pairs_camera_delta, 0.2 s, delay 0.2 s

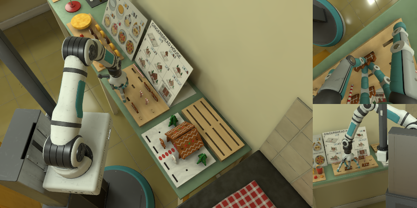R -208 -98 1607, 5 44 90, 84 -51 20, 5, tips 0 -10 146, 100 -33 140, 7 9 146, -6 8 147, -89 -29 145. Base. Camera 1370, -6 -50 -86

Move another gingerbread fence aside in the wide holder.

position x=+0 y=+0 z=+0 grip=-5 thumb thumb_x=+0 thumb_y=+1 thumb_z=+0 index index_x=+0 index_y=+0 index_z=+1 middle middle_x=+0 middle_y=-1 middle_z=+0 ring ring_x=+0 ring_y=-1 ring_z=+0 little little_x=+0 little_y=+0 little_z=+0 | base forward=+0 left=+0 turn_left=+0.0
